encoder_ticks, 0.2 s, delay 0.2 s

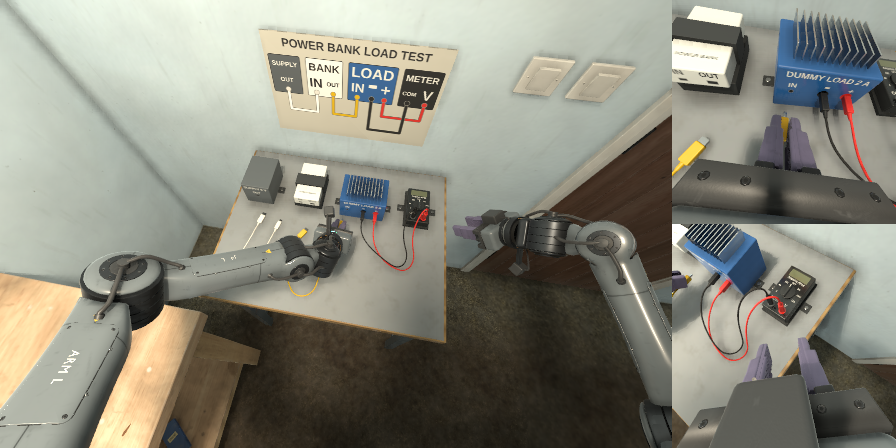R joints 19 48 -13 93 -64 -21 54, 566 -333 152, 51 36 -78, 57 -82 -1, 36. L joints 64 17 -108 78 -8 -46 -76, 615 -12 62, 74 -21 -64, -27 -96 0, 10. Torso joints 576. Base. Head 0 62. Camera 224 0 808, 47 0 -88, 0 -100 0
2262,2591,1901,3109,1322,1806,2668,36,2779,2237,822,2937,1958,1523,1188,10,576,0,0,2048,2049,2755

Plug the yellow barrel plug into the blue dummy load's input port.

2262,2591,1901,3109,1322,1807,2667,36,2757,2167,870,2829,1919,1509,1213,0,576,0,0,2048,2049,2754
